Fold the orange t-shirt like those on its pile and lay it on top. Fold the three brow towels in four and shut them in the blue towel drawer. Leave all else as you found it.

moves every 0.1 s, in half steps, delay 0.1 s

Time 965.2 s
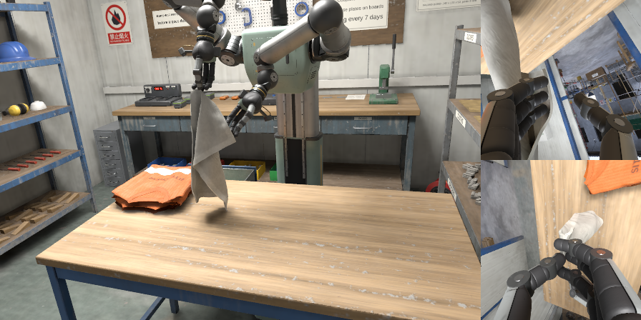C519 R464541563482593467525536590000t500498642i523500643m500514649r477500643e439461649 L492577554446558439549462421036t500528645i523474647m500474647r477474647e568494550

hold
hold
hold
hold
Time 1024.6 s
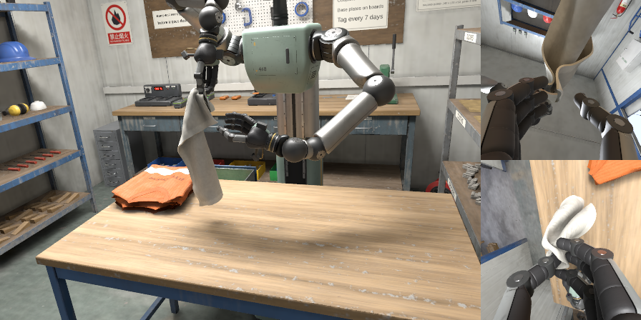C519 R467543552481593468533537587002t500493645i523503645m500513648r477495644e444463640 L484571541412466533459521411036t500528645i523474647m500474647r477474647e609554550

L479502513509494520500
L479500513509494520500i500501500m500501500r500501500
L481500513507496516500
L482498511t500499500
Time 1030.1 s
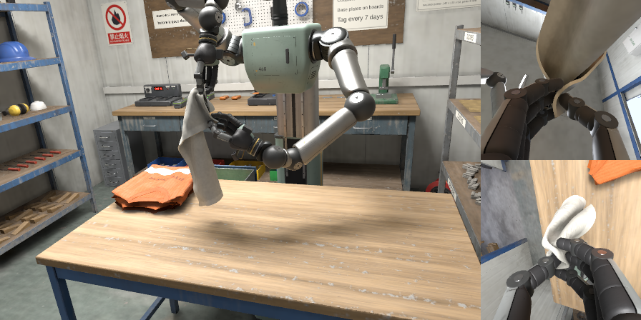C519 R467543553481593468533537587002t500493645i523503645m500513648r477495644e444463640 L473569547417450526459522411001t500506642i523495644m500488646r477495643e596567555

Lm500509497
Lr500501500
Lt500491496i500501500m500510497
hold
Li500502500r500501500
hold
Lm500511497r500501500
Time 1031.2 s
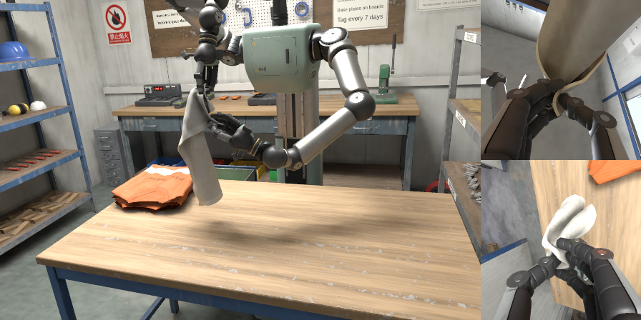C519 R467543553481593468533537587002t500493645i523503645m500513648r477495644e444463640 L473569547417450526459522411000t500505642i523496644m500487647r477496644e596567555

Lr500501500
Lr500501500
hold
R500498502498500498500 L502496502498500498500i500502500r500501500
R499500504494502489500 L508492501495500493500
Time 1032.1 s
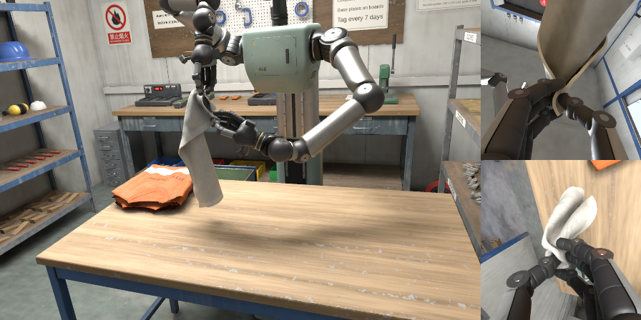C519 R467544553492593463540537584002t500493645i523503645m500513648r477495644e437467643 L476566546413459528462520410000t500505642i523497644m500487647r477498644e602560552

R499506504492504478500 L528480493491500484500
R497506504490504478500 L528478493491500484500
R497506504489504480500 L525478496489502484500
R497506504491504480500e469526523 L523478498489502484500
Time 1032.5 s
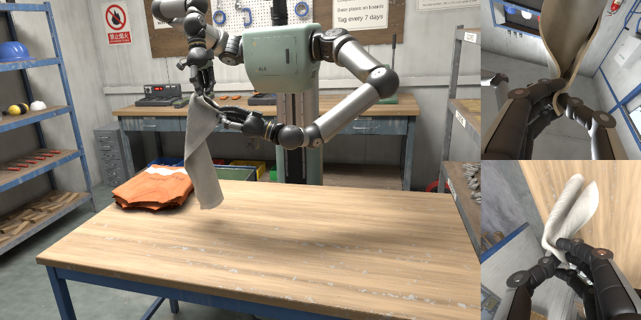C519 R466546552506590457549535580002t500493645i523503645m500513648r477495644e428473649 L482563544409472530464518408000t500505642i523497644m500487647r477499644e612548548

R499508504492506478500 L521478498491500484500t500490495
R499508504490506476500 L520480500489500484500
R499508504488506475500 L520478502487500481500
R501510504488506475500 L518478503487500481500i500502499m500513495e525440498
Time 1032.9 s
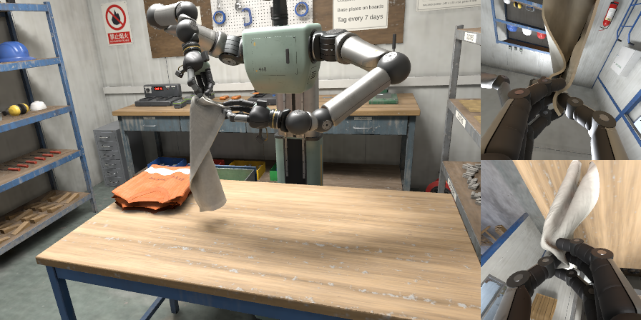C519 R466548552519585451557531576002t500493645i523503644m500513648r477495644e420480655 L487559543406486532466515407000t500505642i523497644m500487647r477499644e619536547

R503510505489506474500 L517476505487502481500
R506512503489506474500 L517476505487500479500
R504512503488506475500 L515476505487500479500
R506512503488504475500 L511476506487500481500
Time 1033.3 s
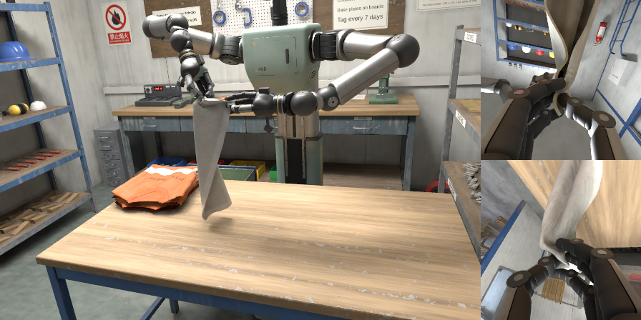C519 R467550552531576443566525570002t500493645i523502644m500513648r477495644e413489661 L490555543405503532468511406000t500504642i523497644m500487647r477499644e626524548

R506510503489504474500 L507476507489500482500
R506510503490506476500 L503476507489500482500
R506512503490506478500 L499474508489500482500
R508512503490504478500 L496474509491502484500
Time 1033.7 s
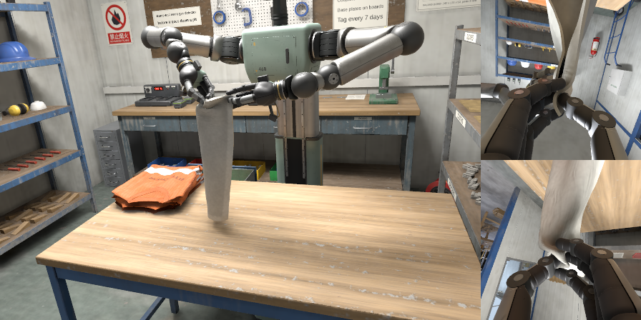C519 R469553552542565436573518566002t500493645i523502644m500513648r477495644e408499667 L491551544407518531470507405000t500504642i523497644m500487647r477499644e629515550

R508512503490504478500 L496474509491500484500
R508510503489504480500 L496472509489500484500
R508510503491504480500 L496474509489500484500
R508510503492506478500e496528511 L496476509491500484500
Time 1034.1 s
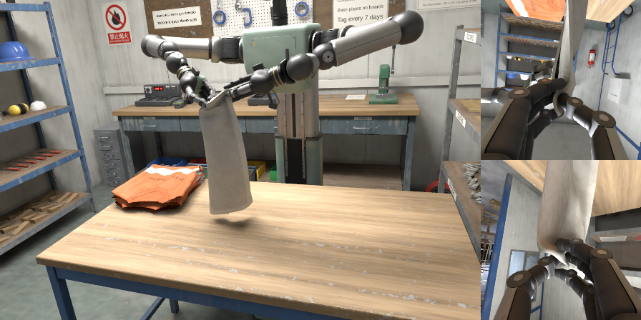C519 R470555552549553431577511563002t500493645i523502644m500513648r477495644e405508672 L490546546410532530470504405000t500504642i523497644m500487647r477499644e628507550

R506508503490506478500 L497478508491500484500
R504506503490504478500 L497482508491500484500
R504506503491504482500 L499484506490500486500
R502502502496502489500
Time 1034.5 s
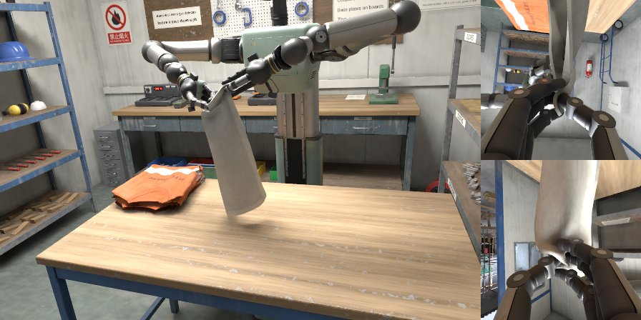C519 R471557552554540426581501559002t500493645i523502644m500513648r477495644e404514676 L490542547415544527471501404000t500504642i523497644m500487647r477499644e626500551

hold
R504498501500500500500
hold
L502498502
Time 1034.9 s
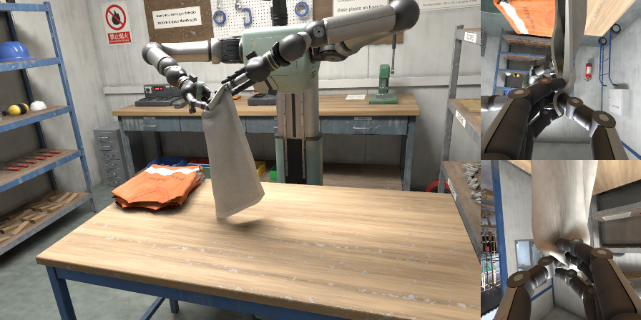C519 R472557552555537425581500559002t500493645i523502644m500513648r477495644e404516677 L490542547415546526470500404000t500504642i523497644m500487647r477499644e625498551

hold
hold
R504500503
R504500501
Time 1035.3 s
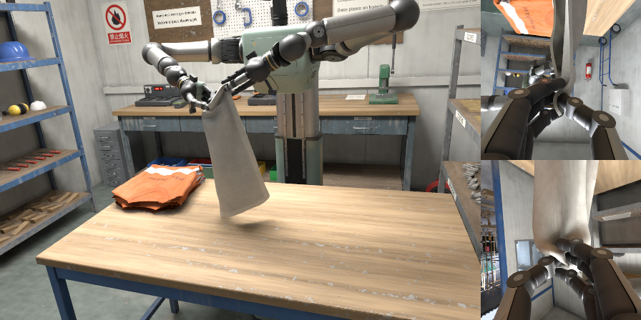C519 R472557552554537425581500559002t500493645i523502644m500513648r477495644e404516677 L489542547415546526470500404000t500504642i523497644m500487647r477499644e625498551

R504498501
hold
hold
hold
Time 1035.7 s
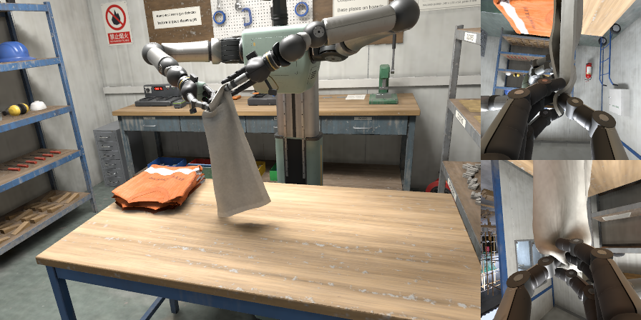C519 R472557552554537425581500559002t500493645i523502644m500513648r477495644e404516676 L489542547415546526470500404000t500504642i523497644m500487647r477499644e625498551

Rt500514492i500498499m500486495r500500499
R499500504t500509495i500500501m500489496r500504501
Rt500499499i500506502m500495498r500513503
R499500504t500498500i500505502m500495499
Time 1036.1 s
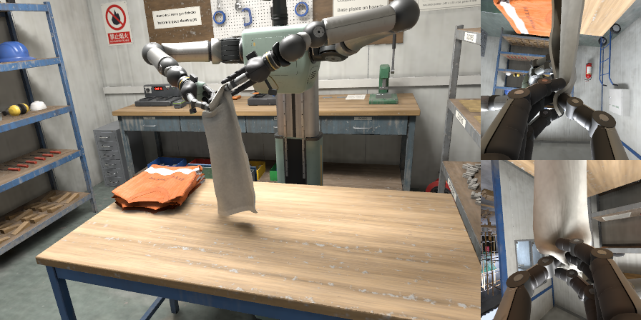C519 R472557552554537425581500559003t500493645i523503645m500513648r477496643e404516677 L489542547415546526470500404000t500504642i523497644m500487647r477499644e625498551

Rt500494500i500509502m500498499r500515503
R501500504t500497500i500505501m500496498r500507501
R501500504t500494500i500508501m500500499r500506501
R499498504t500497500i500502500m500499499r500502500
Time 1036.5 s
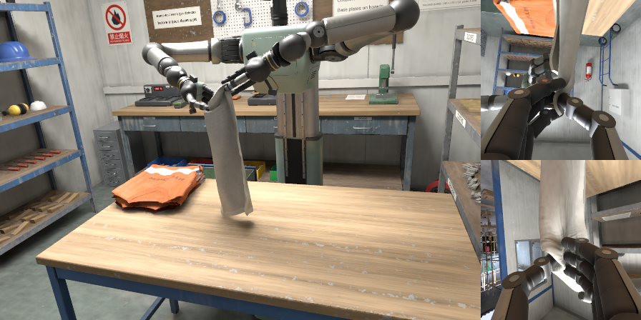C519 R472558553554537425581500559006t500487645i523511647m500511647r477510646e404516677 L489542547415546526470500404000t500504642i523497644m500487647r477499644e625498551

R499498504t500494499i500504500m500503499r500504500
R499498506t500499500i500500499m500502499r500502500
R491498515t500497500i500504500m500505500r500505500
R484498523t500499500i500502500m500503501r500503500
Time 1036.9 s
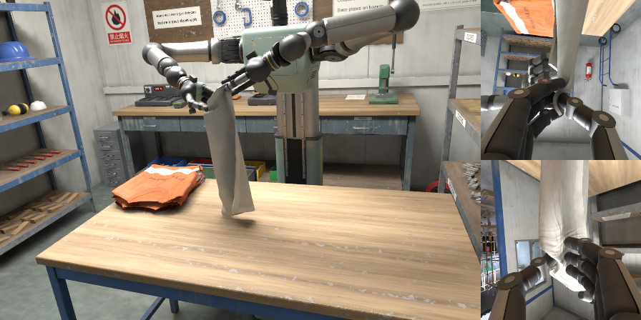C519 R471558553555537425581500559012t500483645i523514646m500513646r477513647e404517678 L489542547415546526470500404000t500504642i523497644m500487647r477499644e625498551

R481496529t500496500i500505500m500506501r500505500
R480496531t500499500i500502500m500502500r500502500
R479496529t500496500i500504500m500505500r500504500
R481500527t500499500i500501500m500501500r500501500 L502498502
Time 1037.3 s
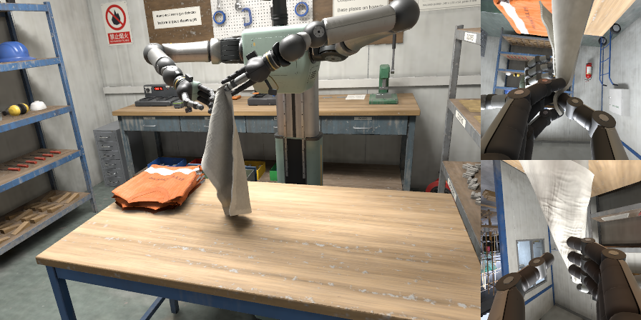C519 R466557559554537425581500559019t500481645i523517647m500517647r477517647e403517685 L489542547415546526470500405000t500504642i523497644m500487647r477499644e625498551

R487518524496502499500t500495500i500504500m500505500r500504500
R492536523492504497500t500498500i500501500m500501500r500501500
R494544523493504495500t500495500i500504500m500504500r500504500
R496544524493504495500t500499500i500501500m500501500r500501500
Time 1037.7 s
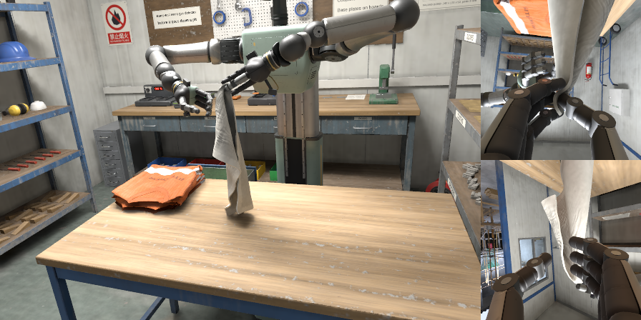C519 R463562564554534423582500557025t500478645i523520647m500521647r477520647e403520691 L489542547415546526470500404000t500504642i523497644m500487647r477499644e625498551

R496542524491504494500t500496500i500505500m500504500r500505500e501516514
R494542523491504494500t500499500i500502500m500501500r500502500e501514514
R494542521492504497500t500496500i500505500m500504500r500505500e502520513
R496544522492504497500t500499500i500501500m500501500r500501500
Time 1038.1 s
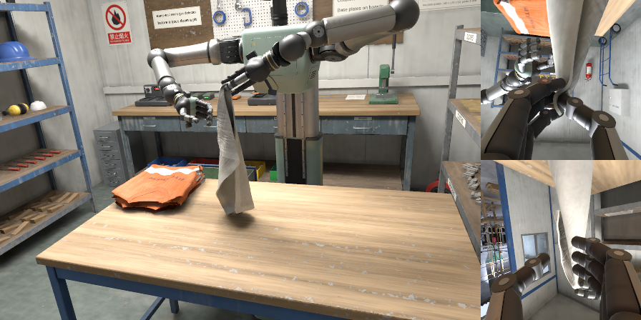C519 R462572569552527419584500554030t500475645i523524647m500523647r477524647e404524696 L489542547415546526470500405000t500504642i523497644m500487647r477499644e625498551

R496544524491504494500t500496500i500504500m500504500r500504500
R494544523491504494500t500499500i500501500m500501500r500501500
R494544523493504495500t500497500i500503500m500503500r500503500
R496540520493502495500
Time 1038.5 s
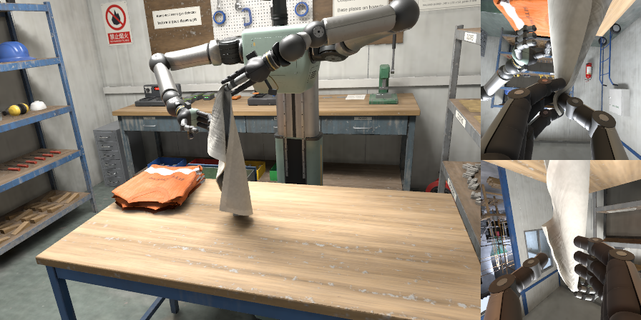C519 R460582573551520416585500552036t500473645i523527647m500526647r477527647e405529699 L489542547415546526470500404000t500504642i523497644m500487647r477499644e625498551

R499524514
hold
hold
R502498500
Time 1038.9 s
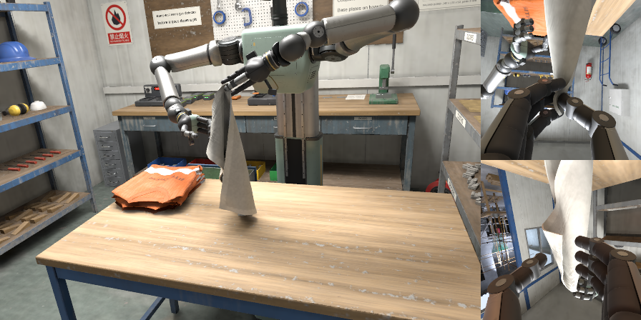C519 R460586576551517416586500552039t500471645i523528647m500528647r477528647e405532699 L489542547415546526470500404000t500504642i523497644m500487647r477499644e625498551

hold
hold
R500498500
R500498498
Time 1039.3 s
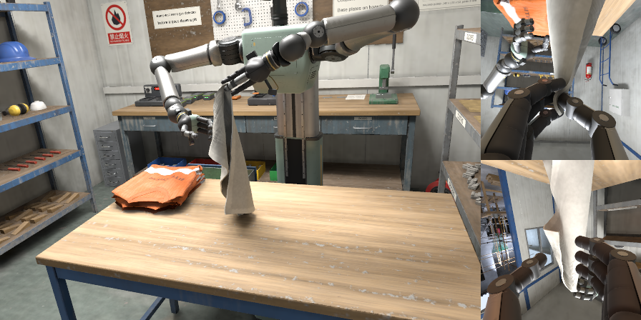C519 R460586575551517416586500552039t500471645i523528647m500528647r477528647e405532699 L489542547415546526470500405000t500504642i523497644m500487647r477499644e625498551

hold
hold
hold
hold
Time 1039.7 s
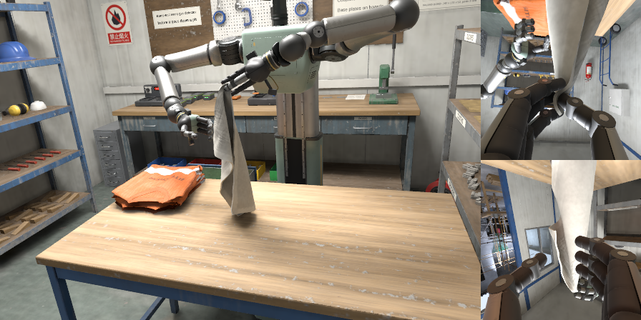C519 R459586575551517416586500552039t500471645i523528647m500528647r477528647e405532699 L489542547415546526470500404000t500504642i523497644m500487647r477499644e625498551

hold
hold
hold
hold
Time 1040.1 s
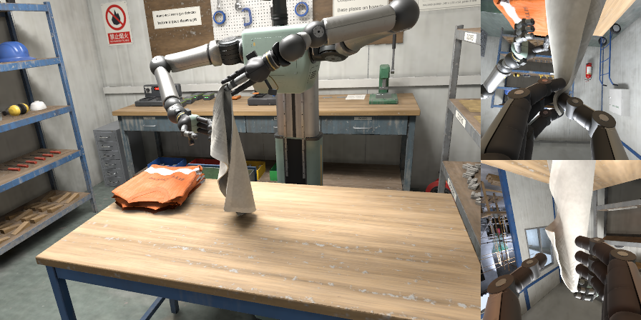C519 R460586575551517416586500552039t500471645i523528647m500528647r477528647e405532699 L489542547415546526470500404000t500504642i523497644m500487647r477499644e625498551

hold
hold
hold
hold
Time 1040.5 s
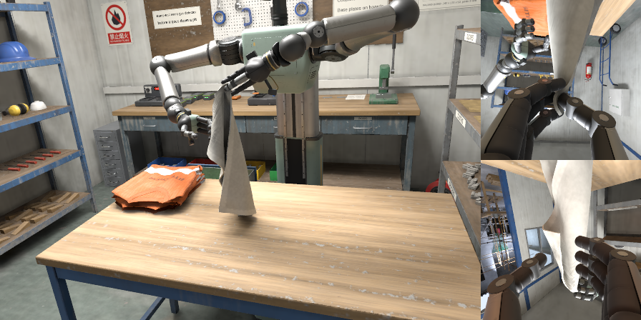C519 R460586575551517416586500552039t500471645i523528647m500528647r477528647e405532699 L489542547415546526470500404000t500504642i523497644m500487647r477499644e625498551

hold
hold
hold
hold
